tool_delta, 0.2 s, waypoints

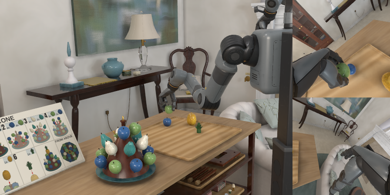R 614 140 1889, 0 100 0, -4 0 100, 96, tips 17 -13 122, 29 106 123, 6 107 125, -18 107 121. L 110 524 1954, 8 100 -5, 74 -9 -66, 43, tips 17 -15 123, 26 -76 124, 6 -75 124, -13 -42 57. Base. Camera 645, -1 23 97, 100 4 0

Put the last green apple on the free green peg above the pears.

R500500500500500500500 L449517489495500487485t502484498i499509499m500508498r500500500 B500500500
